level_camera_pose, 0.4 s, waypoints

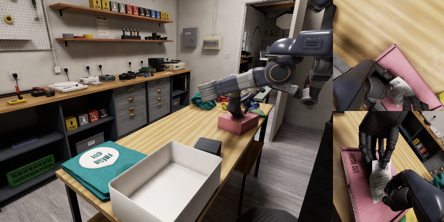R 525 440 1213, 8 100 -2, -98 8 16, 5, tips 15 37 124, 21 60 124, 4 55 124, -13 57 121, -28 58 109. L 453 421 1163, 56 69 47, 52 -73 44, 0, tips 14 -38 125, 22 -52 126, 3 -52 125, -12 -48 122, -27 -49 109. Base. Camera 1336, 0 33 94, 100 1 0
R631610553508600498402508516005t500500500i500500500m500500500r500500500l500500500 L613605541556569547552427544000t500500500i500500500m500500500r500500500l500500500 B500500500

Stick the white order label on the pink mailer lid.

R631610553508600498402508516006t500499500i500497502m499503501 L613605541556569547552427545015t501507500i500491500m501488500r500486500l500487500
